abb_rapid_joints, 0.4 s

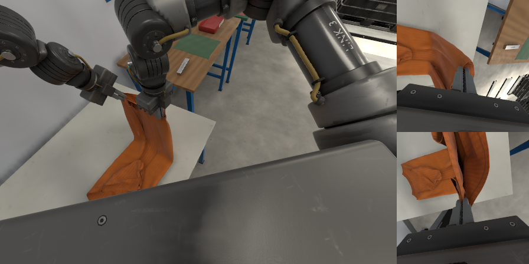R joints 108 -3 -100 103 -68 12 -29, 424 63 320, 1 13 -99, 74 -66 -8, 3. L joints 100 43 -96 117 -67 -5 33, 538 198 319, 29 -28 -91, 69 -61 40, 3. Torso joints 852. Base. Head -12 62. Camera 113 -13 729, 46 -10 -88, -21 -98 0
T_ROB_R: MoveAbsJ [107.9,-3.3,-99.5,103.3,-68.2,12.4,-29.2], vmax, fine, tool0;
T_ROB_R: g_MoveTo 3.3;
T_ROB_L: MoveAbsJ [100.3,42.5,-96.0,116.7,-67.0,-4.9,32.7], vmax, fine, tool0;
T_ROB_L: g_MoveTo 3.2;
Set_torso [852.4];
Set_base [0.0,0.0,0.0];
Set_head [-12.0,62.0];

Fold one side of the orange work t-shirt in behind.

T_ROB_R: MoveAbsJ [107.2,-3.4,-99.2,103.8,-67.6,11.8,-28.3], vmax, fine, tool0;
T_ROB_R: g_MoveTo 0.0;
T_ROB_L: MoveAbsJ [99.9,44.1,-96.0,118.3,-66.4,-5.5,32.6], vmax, fine, tool0;
T_ROB_L: g_MoveTo 2.8;
